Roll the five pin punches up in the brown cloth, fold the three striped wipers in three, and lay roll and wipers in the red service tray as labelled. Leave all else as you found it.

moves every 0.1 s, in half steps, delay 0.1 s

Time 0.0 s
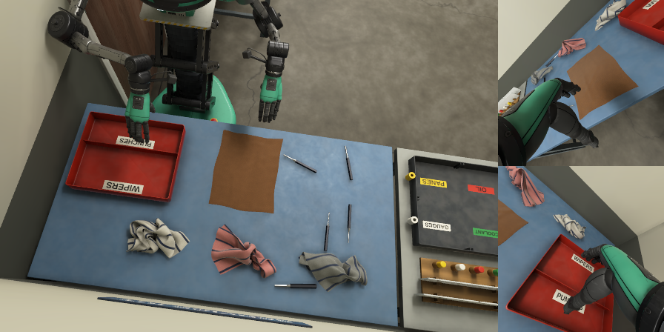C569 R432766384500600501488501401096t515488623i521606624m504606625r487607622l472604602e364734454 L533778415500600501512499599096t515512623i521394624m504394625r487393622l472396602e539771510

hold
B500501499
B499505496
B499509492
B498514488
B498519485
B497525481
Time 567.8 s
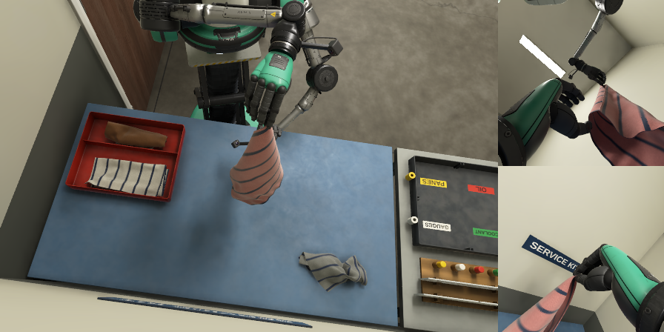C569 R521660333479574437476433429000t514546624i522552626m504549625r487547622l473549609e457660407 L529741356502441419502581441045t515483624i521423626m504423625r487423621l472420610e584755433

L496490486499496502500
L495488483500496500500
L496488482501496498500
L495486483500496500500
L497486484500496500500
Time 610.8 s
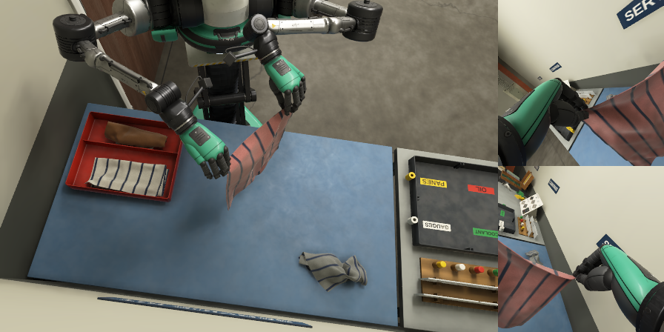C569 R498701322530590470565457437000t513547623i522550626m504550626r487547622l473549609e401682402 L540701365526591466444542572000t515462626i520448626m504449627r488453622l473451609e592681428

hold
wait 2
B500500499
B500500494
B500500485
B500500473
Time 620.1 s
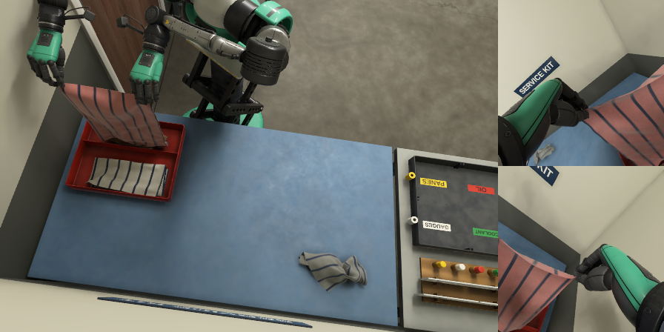C569 R379717389495592460490460409000t514547623i523551626m504550625r487547622l473549609e377689515 L438718379490591461523541588000t516462626i520448626m504449627r488453622l473451609e520665377

R497514473501500498500 L497514478502500501500
R497512473 L497514478
R497510471502500501500 L497510478
R497508471 L498508476503500499500
R497508471 L498508476
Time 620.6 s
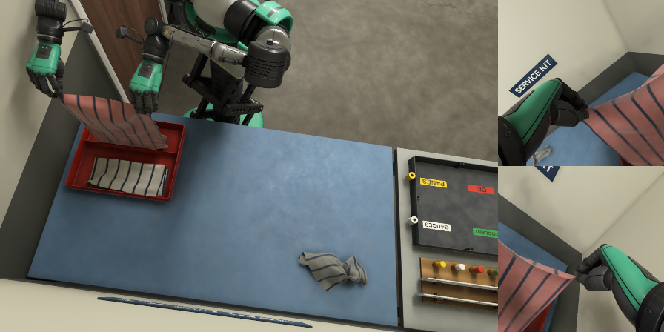C569 R378721381495592462490461408000t514547623i523551626m504550625r487547622l473549609e377688506 L437722372490592462523539589000t516462626i520448626m504449627r488453622l473451609e522667375

R497506471500502500500 L498508476
R497506471 L498506476
R497504473503500499500 L498504476
R497504473 L497502478502500501500
R497502480 L498502482
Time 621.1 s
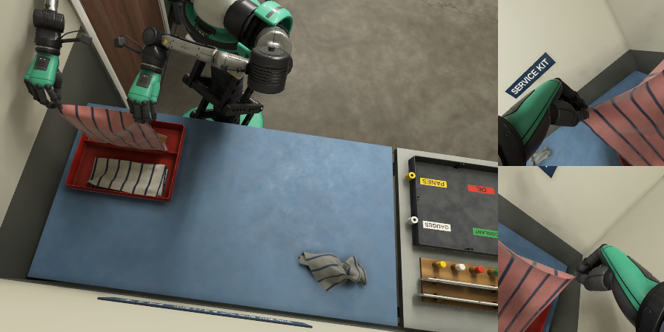C569 R377722375496593462489462408000t514547623i523551626m504550625r487547622l473549609e377688500 L436723367490592463523538589000t516462626i520448626m504449627r488453622l473451609e524669374

R498500487 L498502489
L499500496
hold
hold
hold
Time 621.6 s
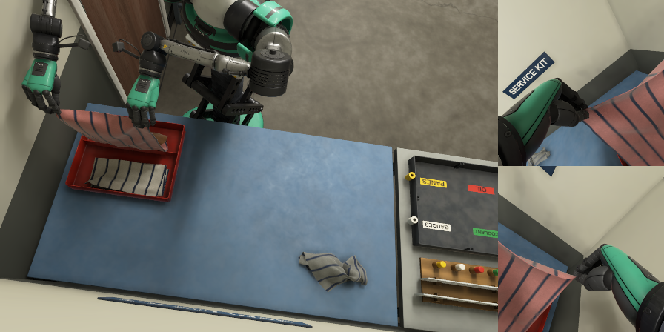C569 R377723372496593463489463408000t514547623i523551626m504550625r487547622l473549609e377688497 L436724364490593464523538590000t516462626i520448626m504449627r488453622l473451609e525670373

hold
hold
hold
hold
hold
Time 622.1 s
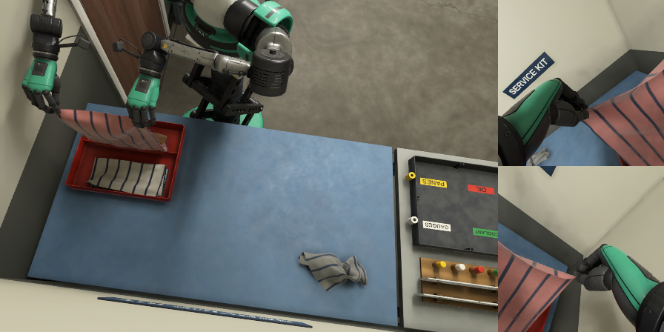C569 R377723372496593463489463408000t514547623i523551626m504550625r487547622l473549609e377688497 L436724364490593464523538590000t516462626i520448626m504449627r488453622l473451609e525670373

hold
R499500496 L499500496
R499500491 L500500494501500498500
R499502485502500501500 L498500487
R498502480 L498502482503502499500e506500500
R498504476503500499500e507492473 L497504478
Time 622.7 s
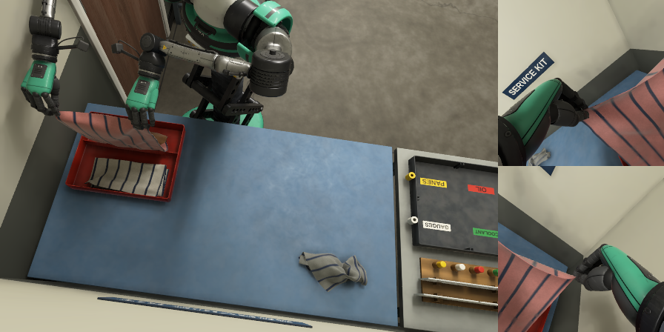C569 R376723370496593463489463408000t514547623i523551626m504550625r487547622l473549609e377688495 L435724362491593464523537590000t516462626i520448626m504449627r488453622l473451609e525671373

R498506476e507492473 L497504478502500501500
R498504476502500501500e505498472 L497506478503500499500
R497506478 L497506480
R497508478502502501500 L498506480
R497510478 L498508480502500501500
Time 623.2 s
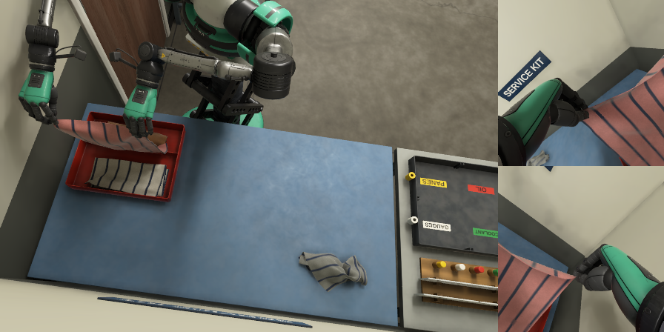C569 R376725363496594465489465407000t514547623i523551626m504550625r487547622l473549609e379687487 L435726356492594466524535590000t516462626i520448626m504449627r488453622l473451609e526672371

R497510480503500499500 L498510480504500499500
R498510480504500499500 L498510480
R498510480 L498512480503500499500
R498514480502500501500 L498514482503500499500
R496516482502500501500 L498514482503500499500
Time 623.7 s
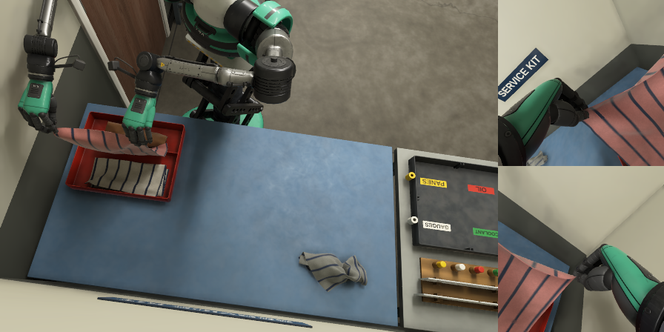C569 R375728358496595468489468406000t514547623i523551626m504550625r487547622l473549609e380688482 L434729351492595469525532591000t516462626i520448626m504449627r488453622l473451609e527674370

R498516482504500499500 L498516482503500499500
R499516485 L498518482
R499516485502500501500 L497518484504500501500
R498514489502500501500 L500512489
R500508494 L500508494
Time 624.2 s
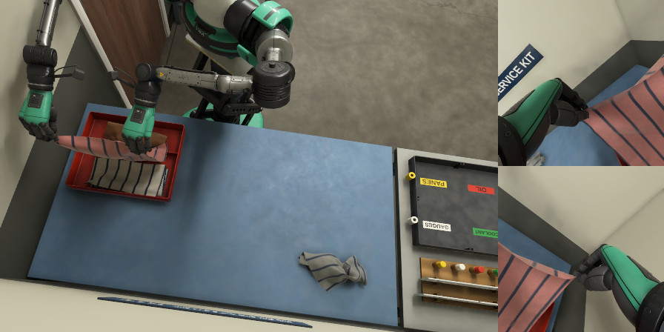C569 R375733354496596471489471405000t514547623i523551626m504550625r487547622l473549609e382691475 L434733347492596471524530592000t516462626i520448626m504449627r488453622l473451609e527677369

R499502497
hold
L500498500501500498500
hold
hold
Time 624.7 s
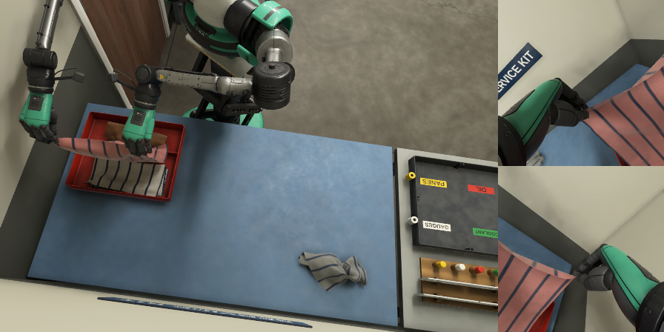C569 R374733353496596471489471405000t514547623i523551626m504550625r487547622l473549609e382692475 L434734346493596472525529592000t516462626i520448626m504449627r488453622l473451609e527677368

hold
hold
hold
R499498502
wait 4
R500500500 L501500498
R499502496 L499502496
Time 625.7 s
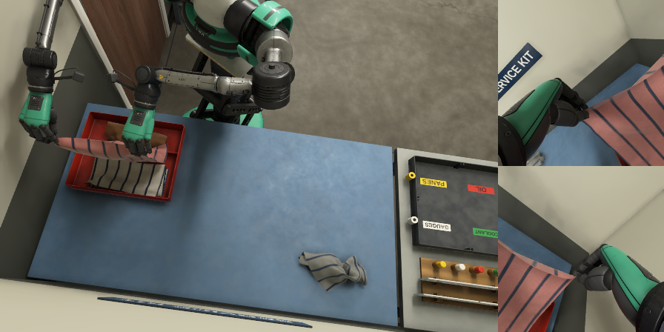C569 R374733353496596471489471405000t514547623i523551626m504550625r487547622l473549609e382692475 L434734346493596472525529592000t516462626i520448626m504449627r488453622l473451609e527677368

R500504489 L500504489
R499506485 L499506485
R500508483 L498506482499500502500
R500508481 L498506480
R498506480 L498506482
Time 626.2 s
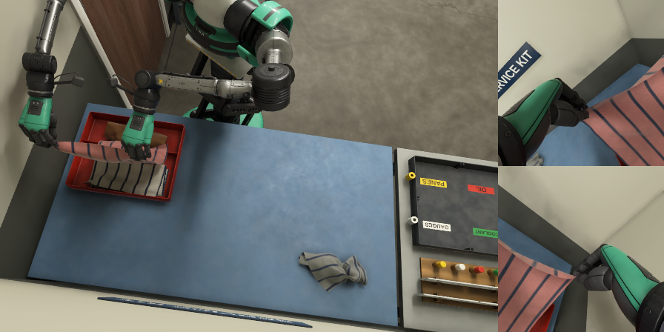C569 R374735350496596471489471405000t514547623i523551626m504550625r487547622l473549609e383693472 L433735343493596472525529592000t516462626i520448626m504449627r488453622l473451609e527678368

R498506480 L498506482e497500501
R498508482 L498504482
R499508485 L497504484
R498504489 L498504489
R499502491 L499502491
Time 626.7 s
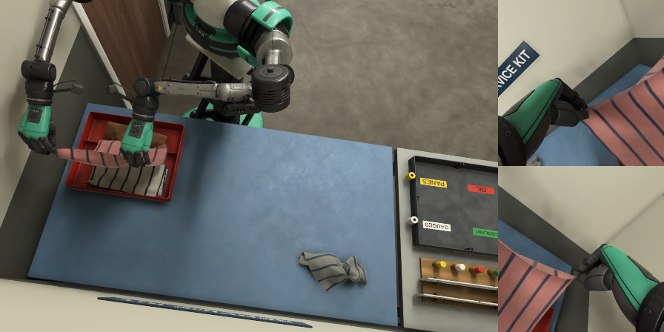C569 R374737345496596471489471405000t514547623i523551626m504550625r487547622l473549609e386696467 L433737338493596472525529592000t516462626i520448626m504449627r488453622l473451609e527679368

Re505496493
hold
hold
hold
hold
R500500500501500498500
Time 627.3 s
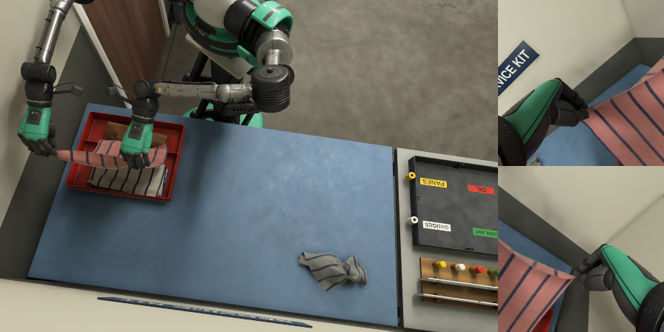C569 R374737345496596471489471405000t514547623i523551626m504550625r487547622l473549609e386696465 L433737338493596472524529592000t516462626i520448626m504449627r488453622l473451609e526679367

hold
hold
hold
R501500498 L501502498
R499502496497500501500 L499504496497500501500
R500506489496500501500 L500506489
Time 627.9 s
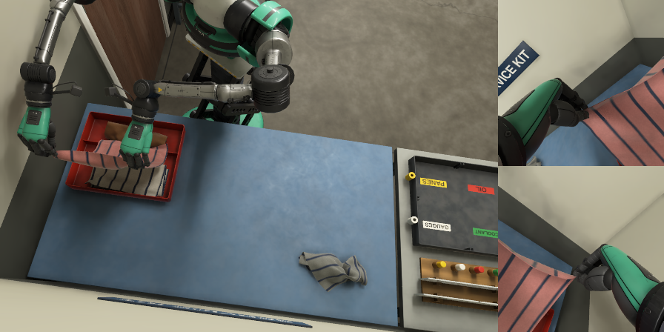C569 R373737344497596471489471405000t514547623i523551626m504550625r487547622l473549609e387696465 L432737337493596471524530592000t516462626i520448626m504449627r488453622l473451609e526680367

R498510487493500502500 L498510487495500502500
R498512482493500502500 L499512485492500504500
R497514484493502502500 L499512485492500504500
R498514482491500501500 L500512483493500502500
R497512484491500501500 L500514483491500501500
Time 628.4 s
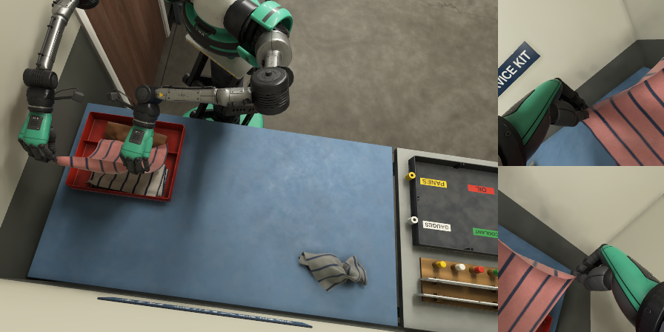C569 R373740341496594466489466407000t514547623i523551626m504550625r487547622l473549609e387699463 L432740334491594467524534591000t516462626i520448626m504449627r488453622l473451609e526681367

R497514484491500501500 L497514484491500501500
R498514482491500501500 L497514484492500504500
R498514482492500499500 L498514482492498504500
R497514484492500499500 L500514483493498502500
R499514485493500502500 L499512485493500502500
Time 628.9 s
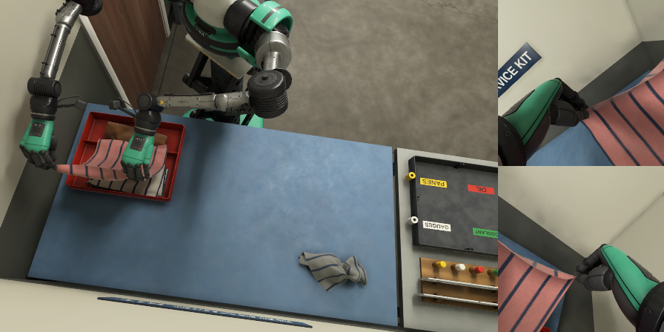C569 R372744336496591459489459409000t514547623i523551626m504550625r487547622l473549609e388703461 L432744329489591460523541588000t516462626i520448626m504449627r488453622l473451609e525684366

R499516485493500502500 L499514485493500502500
R499514485491500501500 L499514485490500503500
R497514484491502501500 L497516484490500503500
R498514482491500501500 L497514484493500502500e500518494
R500516483493500502500 L499516485493500502500e498522493
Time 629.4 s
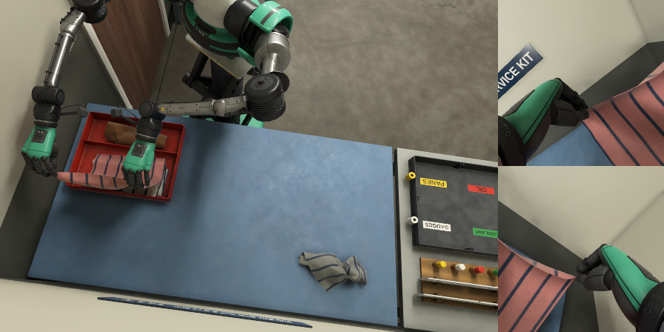C569 R372747332495588453489453413000t514547623i523551626m504550625r487547622l473549609e390708458 L431747325488588454522548585000t516462626i520447626m504449627r488453622l473451609e523686365

R499518485493500502500 L499516485493500502500e500520494
R499516485491500501500 L499516485493500502500
R496514486491500501500 L499514485492500504500
R498516489494500500500 L498516487493500502500
R499512491496500501500 L499510491493500502500
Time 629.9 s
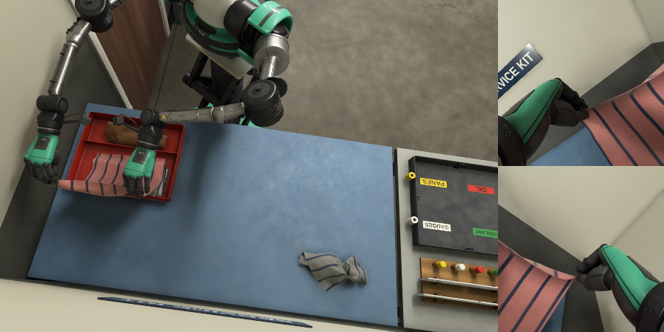C569 R371752327494585447490447416000t514547623i523551626m504550625r487547622l473549609e393715455 L431752320486585449521553582000t516462626i520447626m504449627r488453622l473451609e522691364

R498508495496502501500 L500506494e501514496
R499502497
L500500500
hold
hold
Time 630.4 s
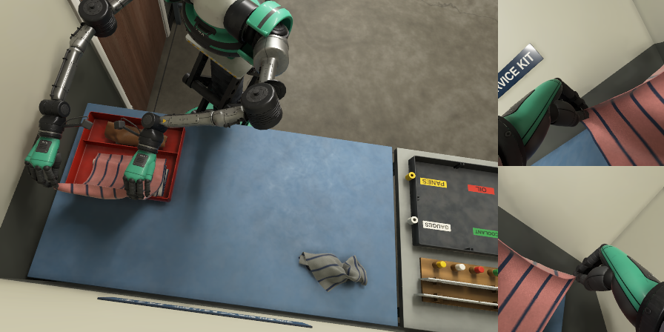C569 R371753326494583445490444418000t514547623i523551626m504550625r487547622l473549609e395717453 L430753319486583446521556580000t516462626i520447626m504449627r488453622l473451609e522694363

hold
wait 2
R501496503502498501500 L501498503
R502494507 L502496507503500499500
R502490513504500499500 L503492516504500499500
R503490520507500498500 L503490522507500498500
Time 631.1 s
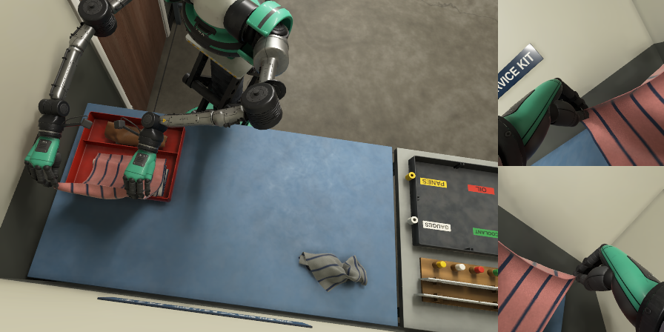C569 R371753326494584446491445417000t514547623i523551626m504550625r487547622l473549609e393715455 L431753320486584447521555581000t516462626i520447626m504449627r488453622l473451609e523693363

R504488525507500498500 L503488527507500498500
R504490525507500498500e482462521 L503486527507500498500
R502488524507500498500e485464520 L503488527508500496500
R503490527509500499500 L503492527508500496500
R506492525508498501500 L503492527507500498500
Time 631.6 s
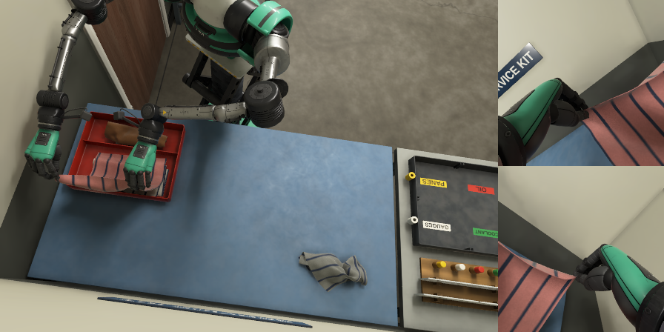C569 R372750332495587450490450414000t514547623i523551626m504550625r487547622l473549609e390708459 L431751326487587452522550584000t516462626i520447626m504449627r488453622l473451609e524691363

R503492527508498501500 L503492527507500498500
R504492525509500499500 L503492527508500496500
R503492527509500499500 L503494527508500496500
R505494527507500498500 L503496529507500498500
R503496529507500498500 L505496529509500499500e501492503
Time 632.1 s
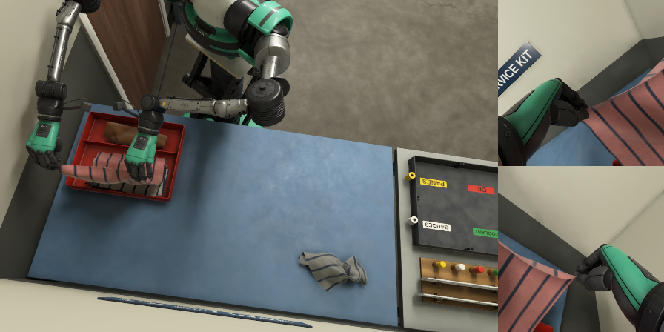C569 R373749339495590457490457410000t514547623i523551626m504550625r487547622l473549609e386702464 L432749333489590458523544587000t516462626i520448626m504449627r488453622l473451609e524690364

R503496527509500499500 L505496529510500497500e501486504
R503496527509500499500 L505496529508500496500
R505496527509500499500 L503496529508500496500
R503496527509500499500 L503496527509500499500
R504498525509500499500 L503498527509500499500
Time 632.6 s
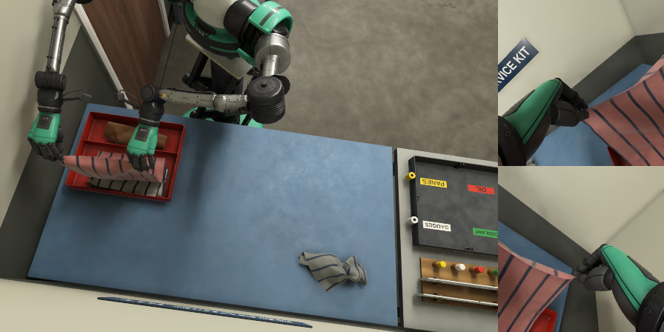C569 R373748346496593463490463408000t514547623i523551626m504550625r487547622l473549609e383698469 L433748340491593464523537590000t516462626i520448626m504449627r488453622l473451609e524688364

R504498525509500499500 L504500525507500498500
R505504523507500498500 L502504524505500498500
R503510522504500499500e496488511 L503510522505500498500
R501516522506500500500 L501516522507500498500
R503518520506500500500 L502520520
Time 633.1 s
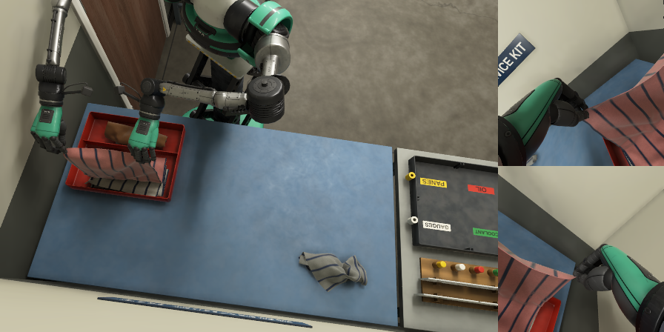C569 R374749352497595469489469406000t514547623i523551626m504550625r487547622l473549609e382696473 L434749347493595470524531592000t516462626i520448626m504449627r488453622l473451609e524688364

R504522518505500498500 L503522520504500499500
R502524520505500498500 L504524518505500498500
R503524520504500499500 L502524520505500498500
R503522520504500499500 L502522520504500499500
R503520520504500499500 L503520520504500499500
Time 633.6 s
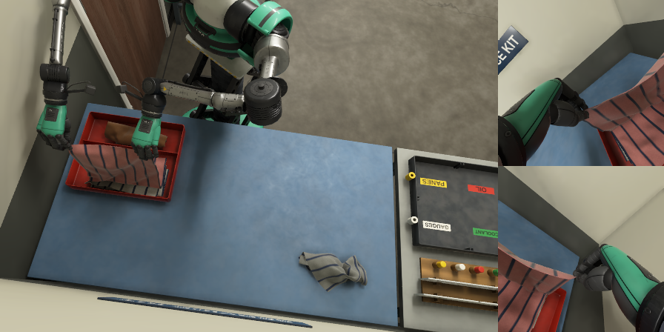C569 R375755358497596474489474404000t514547623i523552626m504550625r487547622l473549609e381696476 L434755352494596474524526593000t516462626i520448626m504449627r488453622l473451609e522690364

R502520520504500499500 L503518520e491500501
R503520520504500501500 L502520520504500499500e491500501
R503520520504500499500 L502520520
R502520520 L502522520504500499500
R502518518504500499500 L502520518
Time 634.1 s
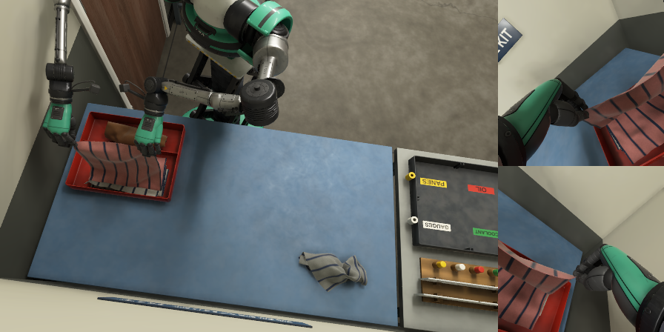C569 R376760363497597477489477403000t514547623i523552626m504550625r487547622l473549609e379696479 L435760358494597478524523594000t516462626i520448626m504449627r488453622l473451609e520691364

R502520518 L502518518503502499500
R504520518 L503518520503502499500
R503520520503500499500 L503520520504500499500
R503520520504500499500e498496512 L503520520
R502520520e498498506 L502520520503500499500
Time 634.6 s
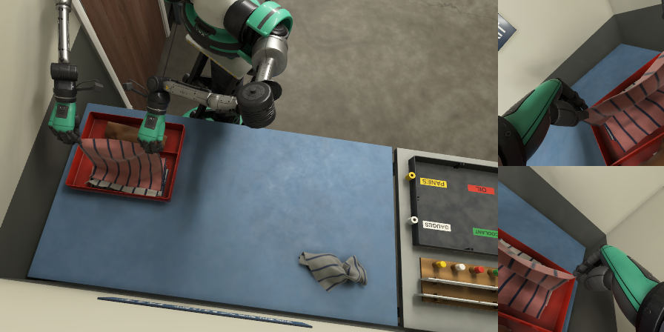C569 R376766369498598480489480403000t514547623i523552626m504550625r487547622l473549609e378697482 L436766363495598481525520595000t516462626i520448626m504449627r488453622l473451609e518694364

R502518520503500499500e497500509 L502520520503500499500
R503520520503500499500 L503520520503500499500
R502516518 L502516518503500499500
R504514514502500501500 L502514513
R501508509 L501508509
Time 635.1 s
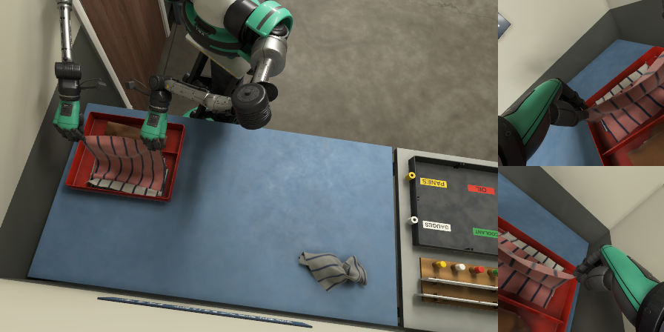C569 R377771373498598482489482402000t514547623i523552626m504550625r487547622l473549609e377697485 L436771368496598483525518595000t516462626i520448626m504449627r488453622l473451609e515696364

R501504504502500501500
hold
L500500500
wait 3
R501502504 L501502504
R501506509 L503504510
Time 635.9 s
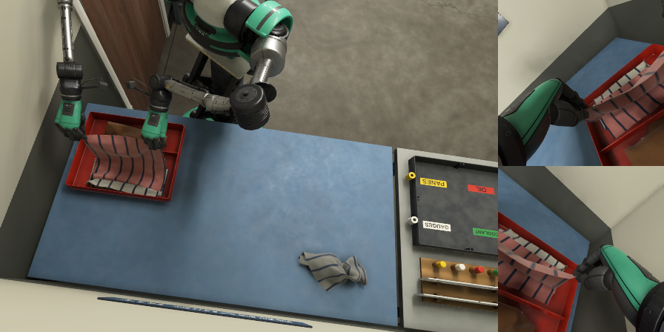C569 R377772374498598483489483402000t514547623i523552626m504550625r487547622l473549609e377697485 L436772369496598483525518595000t516462626i520448626m504449627r488453622l473451609e514696364

R501510515 L502508518
R502514520 L503512522
R502516520 L503514522502500501500
R503518516 L504516518
R502516511 L502516513e489502502
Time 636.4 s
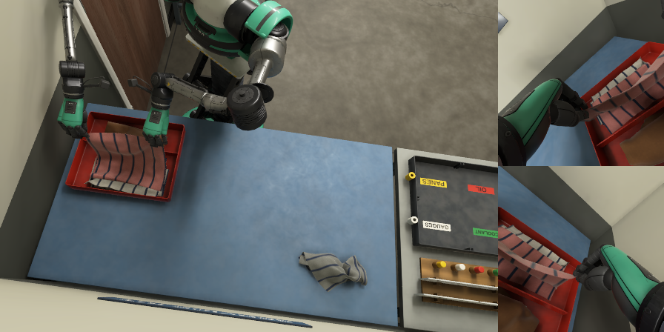C569 R377775378498598483489483402000t514547623i523552626m504550625r487547622l473549609e376698488 L437774373496598483525517595000t516462626i520448626m504449627r488453622l473451609e512698364

R502516507e499504502 L501516509
R501516504 L501514504
R499514497 L500514500
R501516492498500499500 L501516492
R499512485 L499514485498500499500
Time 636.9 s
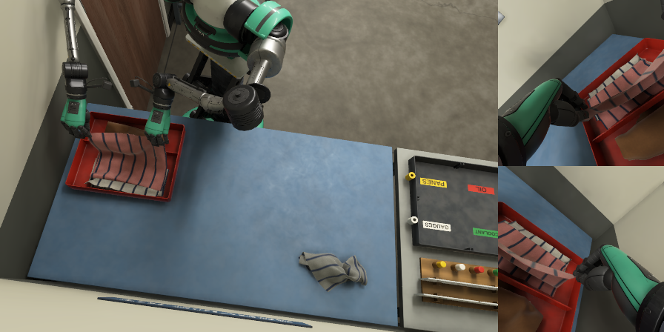C569 R377779380498599483489483402000t514547623i523552626m504550625r487547622l473549609e376700488 L437779375496599484525517595000t516462626i520448626m504449627r488453622l473451609e510699364

R498512482 L498514480
R497512480 L497516480
R497514478497500501500 L497516478499500502500
R497514480 L497514480
R498514482 L498514480497500501500
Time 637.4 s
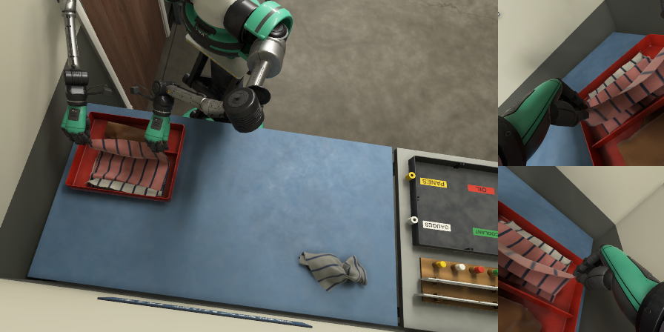C569 R377783374498598481489481402000t514547623i523552626m504550625r487547622l473549609e377704483 L436783370495598483525518595000t516462626i520448626m504449627r488453622l473451609e511702364

R498514482497500501500 L500514483
R499516485 L499516485497500501500
R497514484497502501500 L497516484497500501500
R497514484 L497516484
R497516484496500499500 L499516485497500501500
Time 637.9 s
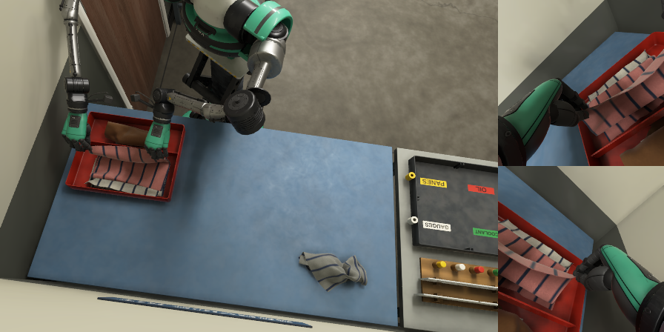C569 R376787370497598480489480403000t514547623i523552626m504550625r487547622l473549609e378707479 L436787365495598480525520595000t516462626i520448626m504449627r488453622l473451609e511704363

R499516485 L499516485
R498516487497500501500 L498514487497500501500
R498510489 L500510489e495500502
R498508493 L498506493
hold
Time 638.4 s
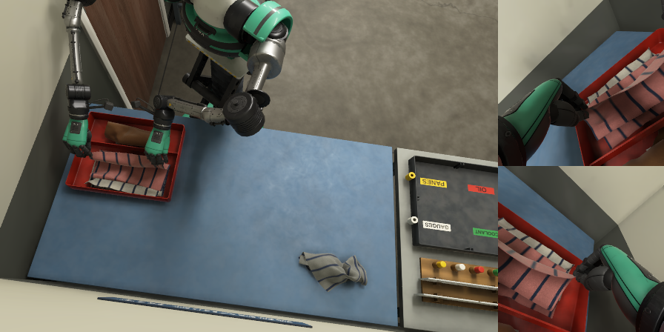C569 R376791367498598478489478403000t514547623i523552626m504550625r487547622l473549609e379710476 L436791362494598479524522595000t516462626i520448626m504449627r488453622l473451609e511706363

hold
R500498500
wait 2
R501500498 L501500498
R501502496498500499500 L501502496498500499500
R500506494 L501506490
